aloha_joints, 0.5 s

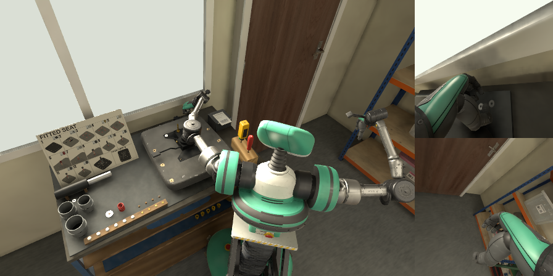R joints 107 86 -51 112 -102 96 -155, 491 -430 1014, -2 -14 -99, 99 -14 0, 62, tips 15 9 124, 21 85 126, 4 86 125, -12 86 122, -28 87 110. L joints 112 48 -99 51 57 -79 82, 692 531 799, 0 4 -100, -29 -96 -4, 13, tips 18 -27 106, 17 -67 108, 6 -43 74, -10 -40 66, -21 -40 59. Torso joints 107. Base. Camera -605 170 1914, 70 13 -71, 20 -98 2
[1.947, 0.833, -1.727, 0.896, 0.996, -1.374, 1.428, 0.13, 0.018, -0.027, 0.106, 0.017, -0.067, 0.108, 0.006, -0.043, 0.074, -0.010, -0.040, 0.066, -0.021, -0.040, 0.059, 1.864, 1.509, -0.897, 1.949, -1.784, 1.678, -2.700, 0.65, 0.015, 0.009, 0.124, 0.021, 0.085, 0.126, 0.004, 0.086, 0.125, -0.012, 0.086, 0.122, -0.028, 0.087, 0.110, 0.107, 0.000, 0.000, 0.000]

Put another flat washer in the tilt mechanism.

[1.911, 0.829, -1.723, 0.886, 0.986, -1.341, 1.445, 0.13, 0.018, -0.027, 0.106, 0.017, -0.067, 0.108, 0.006, -0.043, 0.074, -0.010, -0.040, 0.066, -0.022, -0.040, 0.058, 1.863, 1.509, -0.897, 1.948, -1.784, 1.678, -2.700, 0.65, 0.015, 0.008, 0.124, 0.021, 0.085, 0.126, 0.004, 0.086, 0.125, -0.012, 0.086, 0.122, -0.028, 0.090, 0.109, 0.108, 0.000, 0.000, 0.000]
